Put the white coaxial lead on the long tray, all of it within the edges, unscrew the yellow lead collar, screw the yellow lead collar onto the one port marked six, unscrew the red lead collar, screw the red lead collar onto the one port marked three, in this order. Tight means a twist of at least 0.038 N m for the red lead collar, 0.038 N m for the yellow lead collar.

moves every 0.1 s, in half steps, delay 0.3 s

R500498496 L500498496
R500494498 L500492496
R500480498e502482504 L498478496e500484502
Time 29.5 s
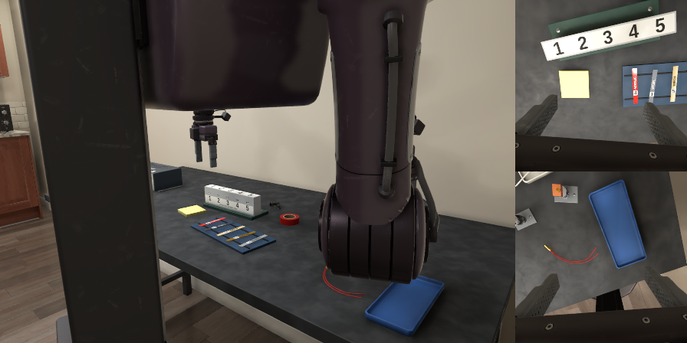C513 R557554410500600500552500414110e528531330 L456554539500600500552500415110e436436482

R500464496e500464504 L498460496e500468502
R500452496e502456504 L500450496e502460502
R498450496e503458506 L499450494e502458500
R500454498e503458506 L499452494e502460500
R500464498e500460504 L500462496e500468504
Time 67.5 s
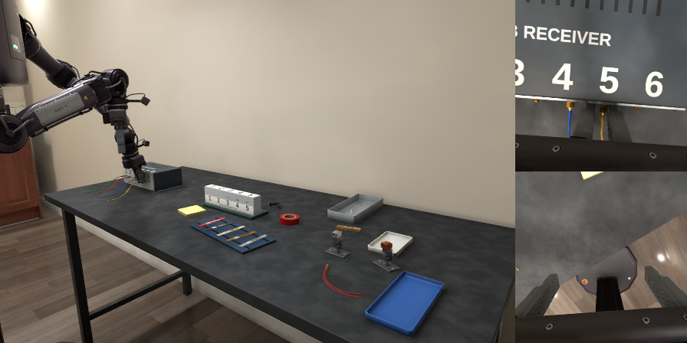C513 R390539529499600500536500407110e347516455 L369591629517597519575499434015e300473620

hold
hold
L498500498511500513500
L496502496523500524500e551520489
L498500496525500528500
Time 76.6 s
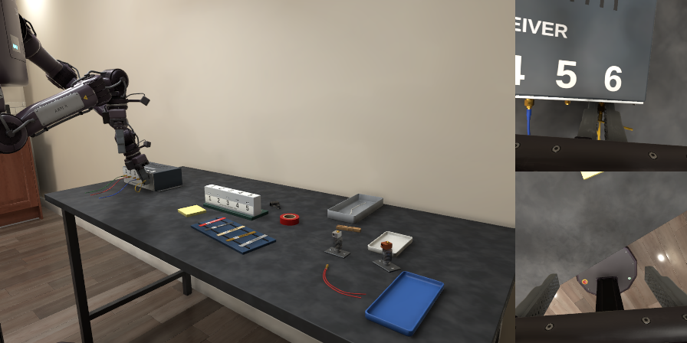C513 R390539529500600500536500407110e347516455 L377591621527595512574487434008e300473620

L497498494
hold
hold
hold
L498498496500500500506
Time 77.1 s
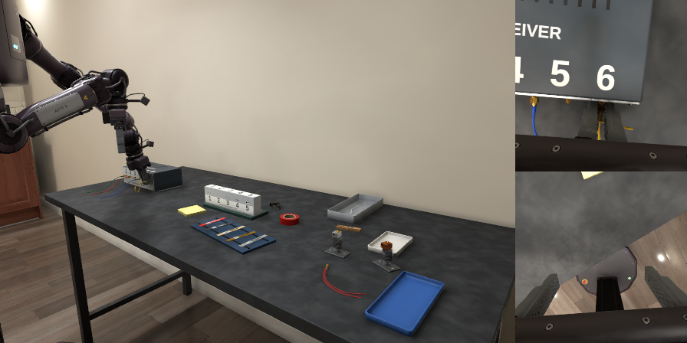C513 R390539529500600500536500407110e347516455 L377591621519596521575500434008e305475618

L500498498
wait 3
L498498500
L494494503498500502500
L490498505
L492522505
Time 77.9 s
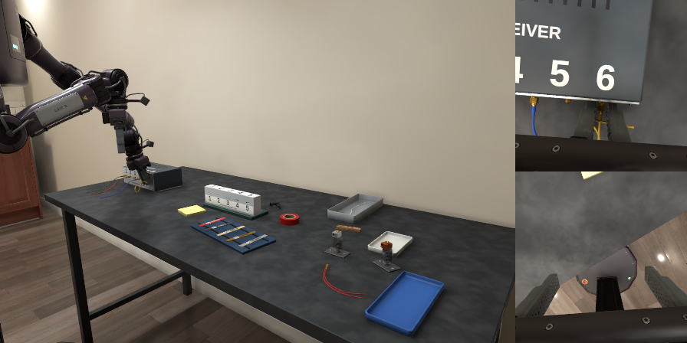C513 R390539529500600500536500407110e347516455 L377591621519596521575500434014e305475618

L496544502500500502500
L503536494
L513510487
L511474487
L503448494
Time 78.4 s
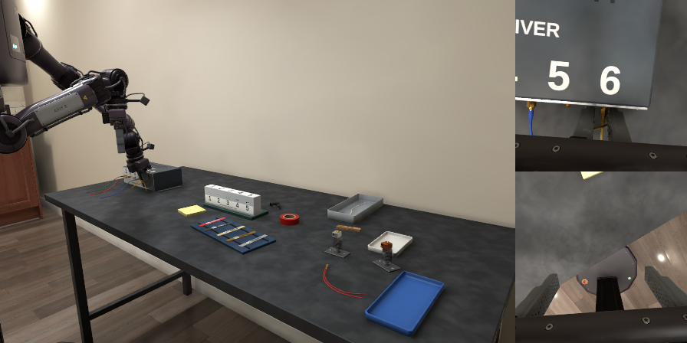C513 R390539529500600500536500407110e347516455 L376595622518597519575500434014e307478617

L494458501
L485486510
L487522507
L494546503e521520488
L503538494
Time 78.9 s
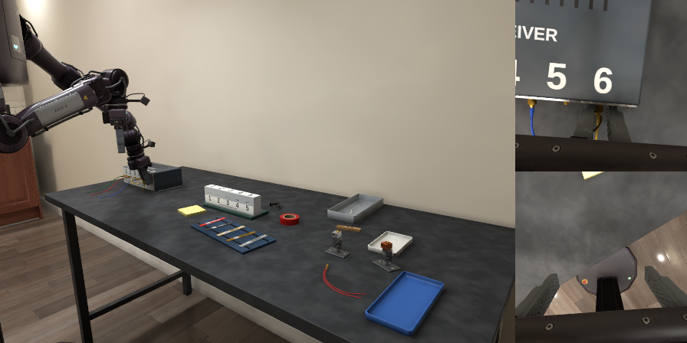C513 R390539529500600500536500407110e347516455 L377590622517597520575500434014e306476618

L513510489
L511472487
L503448492
L494458501
L487486509
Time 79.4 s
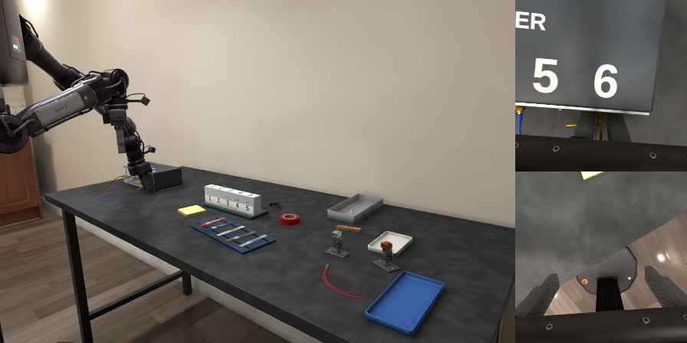C513 R390539529500600500536500407110e348516456 L377597621517597519575500434014e309479616

L487522509
L494546503
L503538494
L513510485
L511472487
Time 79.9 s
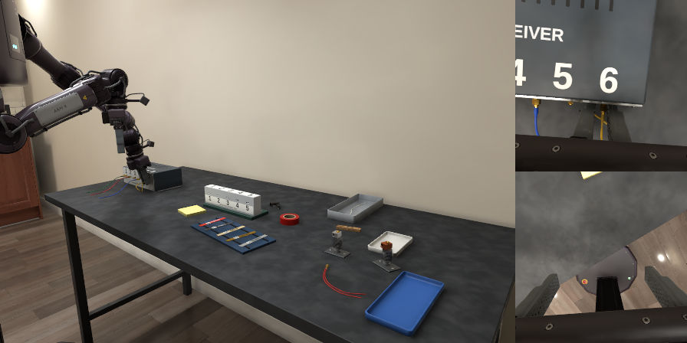C513 R390539529500600500536500407110e347516455 L376592622518597519575500434014e306476618

L503450492
L494458501
L487486509
L487524509e508504495
L496546502
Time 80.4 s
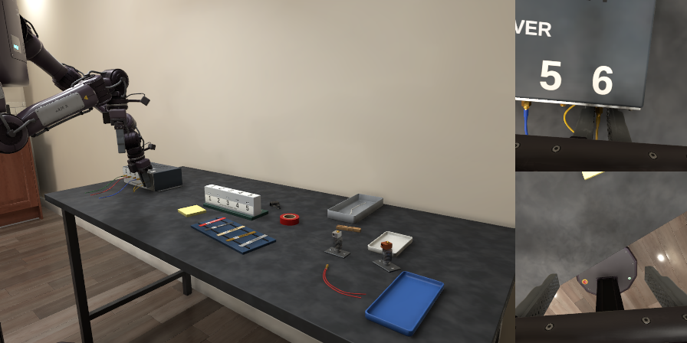C513 R390539530500600500536500407110e347516455 L377592621517597520575500434014e306477617

L503536494
L513510485
L511472487
L503448494
L496458500
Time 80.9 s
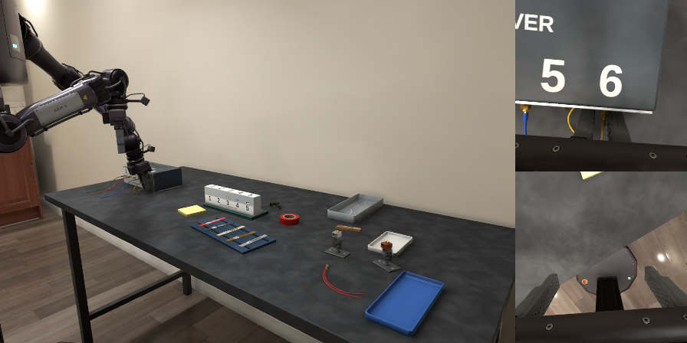C513 R390539529499600500536500407110e347516455 L377597622517597519575500434014e308478616

L487486507
L487522507
L494546503
L504538496
L513508487
